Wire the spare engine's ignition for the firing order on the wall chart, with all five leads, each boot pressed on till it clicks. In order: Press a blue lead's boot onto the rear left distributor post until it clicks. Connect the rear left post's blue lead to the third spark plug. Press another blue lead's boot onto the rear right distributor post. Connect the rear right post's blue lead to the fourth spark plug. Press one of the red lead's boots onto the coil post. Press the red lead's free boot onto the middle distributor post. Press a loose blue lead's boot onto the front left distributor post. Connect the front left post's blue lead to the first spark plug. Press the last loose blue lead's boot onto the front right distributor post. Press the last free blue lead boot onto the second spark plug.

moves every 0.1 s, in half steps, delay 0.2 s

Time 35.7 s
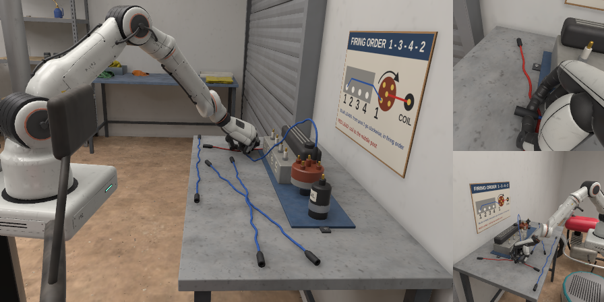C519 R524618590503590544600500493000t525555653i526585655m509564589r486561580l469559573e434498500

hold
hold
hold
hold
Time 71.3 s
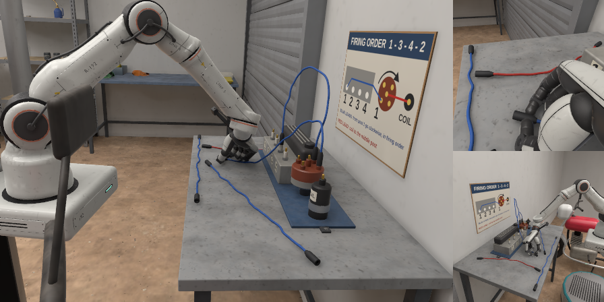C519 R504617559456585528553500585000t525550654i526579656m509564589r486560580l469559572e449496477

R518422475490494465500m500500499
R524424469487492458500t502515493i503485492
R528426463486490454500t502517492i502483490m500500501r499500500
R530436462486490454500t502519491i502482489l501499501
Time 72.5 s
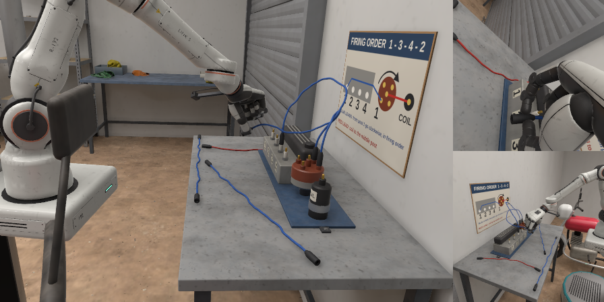C519 R527581536540592506527482595000t521551655i534577656m509564589r485561579l469559572e419471462

R529484465489494468500t507514493i494489494
R531488464491494467500t505513494i499489495
R533490463490492465500i501490495l501499501
R536490462490492463500i502489494m500500501r500500501
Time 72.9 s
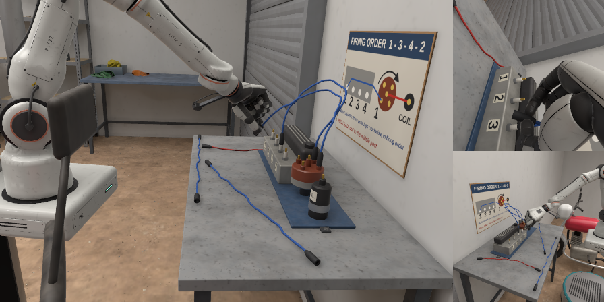C519 R535577529561579503518483597000t524550655i526579657m509564588r485562578l468560571e416470460

R542496460491492461500t503515493i503487493
R549502457491494461500t503517491i503485491
R548512464490494465500t503519490i503483490
R541518473492496469500t503521489i504482489
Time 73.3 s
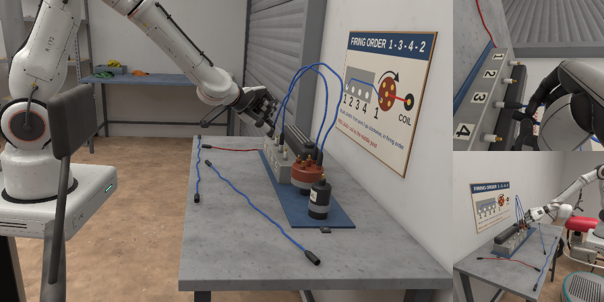C519 R545575521580560502508486599000t526550655i526579658m509564589r486562579l468559572e418470459

R530518484496498480500t503522488i504481488
R518516491498498490500
R507508497
R501502497t503521489i504482489
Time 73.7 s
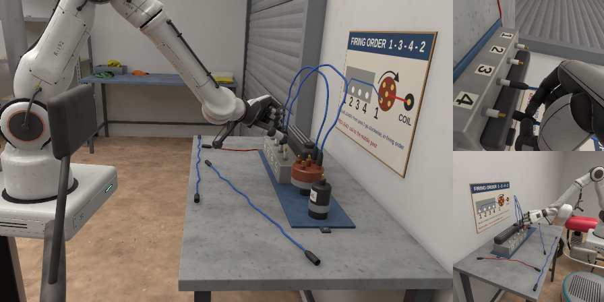C519 R554578516590544502503489599000t525550655i526579658m509564589r486562579l468559572e427474460

Rt503516492i503486492m500500499r500500499l500500499
Rt502512495i502490495m500500498r500501498l500501499
Rt502511495i502491495m500500499r500500499
Rm500500501l501500500
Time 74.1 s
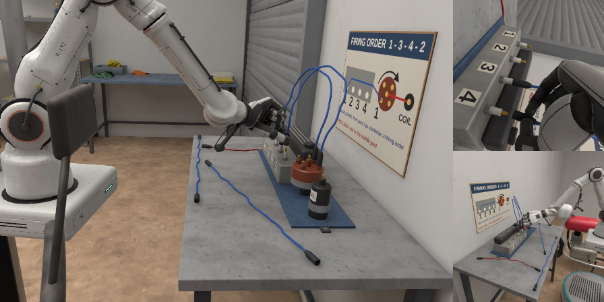C519 R555579515590543502502489599000t525550655i526579658m509564588r486562579l468560571e429476460

Rl501499501
hold
hold
R498498501493500499500
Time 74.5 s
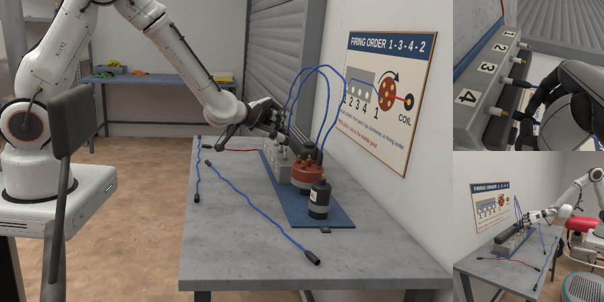C519 R555579516590543502502490599000t526550655i526579658m509564588r486561578l468560571e429476460

R498498501485500495500
R498498501485500495500t501512494i501490494r500500501
R497500499490500497500t501514493i502488493
R497502499i502488494
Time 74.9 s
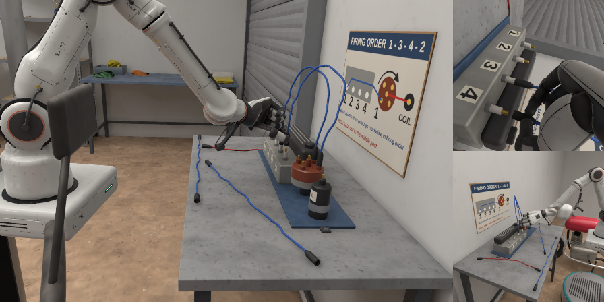C519 R555579516591541500502496600000t526550655i526579658m509564589r486561579l468559572e429475460

R497504499t502511495i502490495r499500499
R499508498500500500500
R499510496
R497512497t501511495
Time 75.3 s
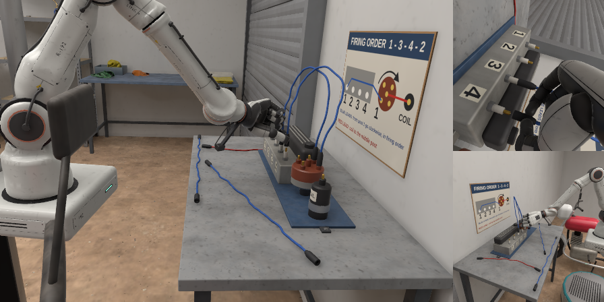C519 R555580516591541498502499600000t525550655i526579658m509564589r485561579l468559572e429475461

R497512497
R497510499
R499508496t502513494i502488494
R499510496t503515493i503487493
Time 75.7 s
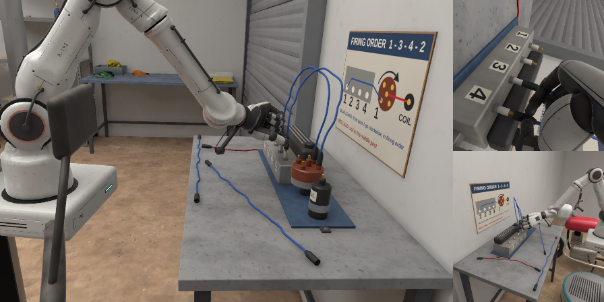C519 R555582516592540498502500600000t524550655i526579658m509564589r485561579l468559572e430476462

R499510496502500499500t503517491i503485491
R499512496504502500500t503519490i503483490
R499514496t504521489i504481488
R499516496503500501500i504480488
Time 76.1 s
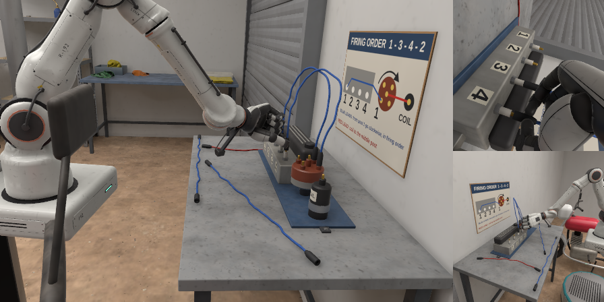C519 R555583516592540499502499600000t524550655i526579658m509564589r485561579l468559572e431477462

R498518494
R498520494
R499520496
R496518495
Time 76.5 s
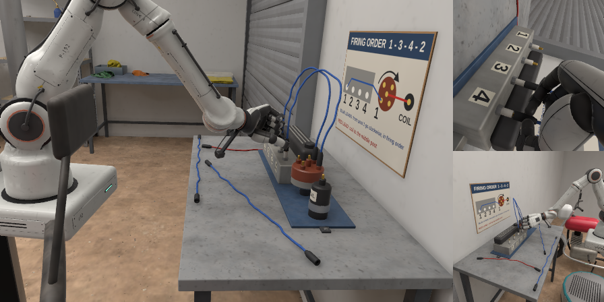C519 R555585516592540499502497600000t524551655i527579658m509564589r485561579l468559572e432478462

R497520497
R497520497501500502500
hold
hold
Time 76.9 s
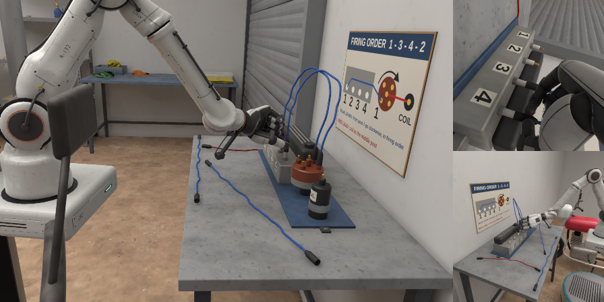C519 R555585516592540499502496600000t523551655i527579658m509564589r485561579l468559572e433478462

R497508497t503516493i502484491
R497500499t501505498i500494497
R497496499t501499500i501500500
R499496498t501499500i501501500
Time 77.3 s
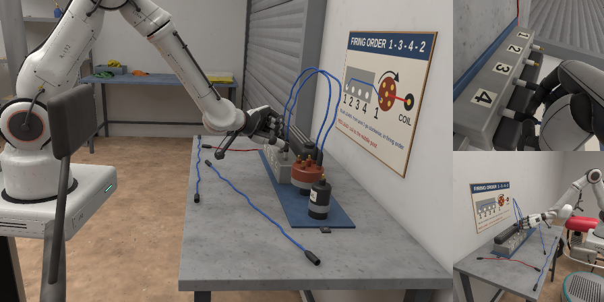C519 R555585516591540500502496600000t522551655i526579658m509564589r485561579l468559572e433478462

Rt500498500i500502500
R499496498t500498500i500503500
Rt500494500i499508499m500499503r500499502l500499502
Rt501493500i499509499m500499508
Rt502496499i499505499m500499508r500497508l501497507
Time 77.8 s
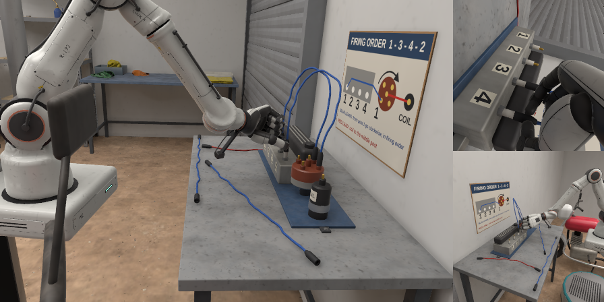C519 R555585516591541499502496600004t523548655i526582658m509564589r485561579l468559572e432478462

Rt501501500i499501500m499500509r500498506l501499504
R495498498t501501500i499501500m499499508r501496506l502498507
R483492500t500499500i499503500m500499506r501498505l502499506
R469486504500498500500m500500503l501499505
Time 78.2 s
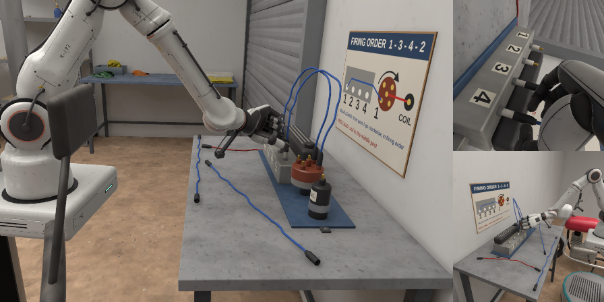C519 R555585516591541499502496600012t524543654i525589657m509563598r485558586l468557578e432478462

R451480513506496504500m500500502r500500503
R436480523513492512500r500501502l500500501
R430480535522490522500r500501502
R431486543527490530500
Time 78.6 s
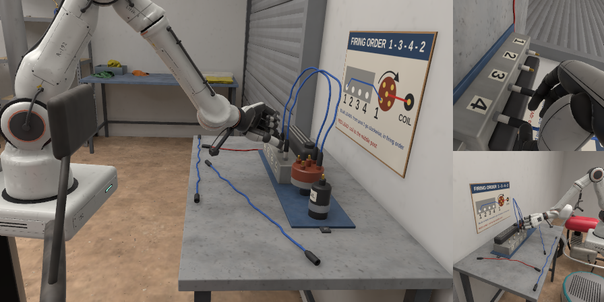C519 R549583518591542502501495600014t524542654i524592657m509562605r486556591l470555584e428475461

R436492549529490534500
R439496552528488538500
R444498553527486541500
R450502552523488542500
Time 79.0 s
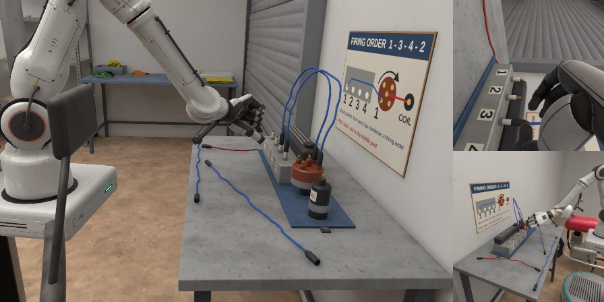C519 R534581528580557517497476597014t524541654i524593657m509562605r486557593l470555584e421471460

R452506553520488546500
R453506555519488546500
R457508554514488546500
R460512555510488548500
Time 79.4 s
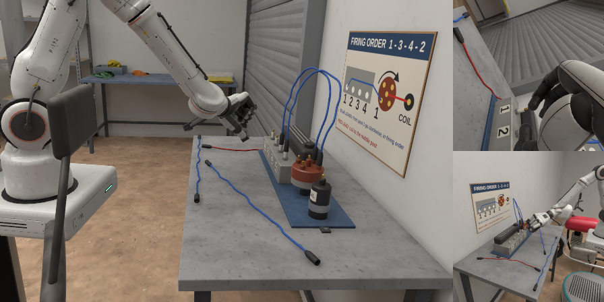C519 R521582541557575534499459591014t524541654i524593657m509562605r486557593l470555584e421472461

R460514557507488549500
R461516559504490548500
R462518561500490548500
R461522563495490547500
